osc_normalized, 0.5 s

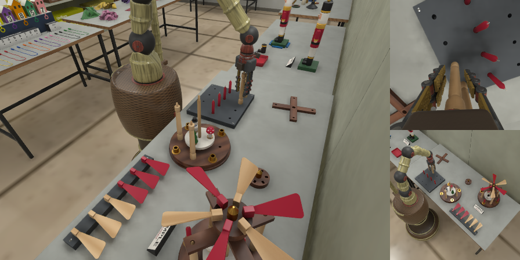R 513 170 86, -1 0 -100, -94 34 0, 44. Base. Camera 814 -846 726, -38 65 -66, 87 48 -3

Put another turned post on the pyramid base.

[-0.003, 0.001, -0.029, 0.000, 0.000, 0.000, 0.94, 0.000, 0.000, 0.000]
